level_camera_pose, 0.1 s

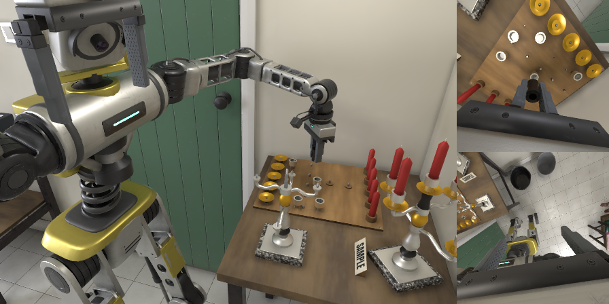R -143 116 349, 0 100 0, -46 0 -89, 110. L 254 517 866, 0 100 1, -20 -1 98, 22. Base. Camera 648, -2 50 87, 100 3 0
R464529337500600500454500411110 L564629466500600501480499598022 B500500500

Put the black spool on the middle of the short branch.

L558620455500600500480500598017
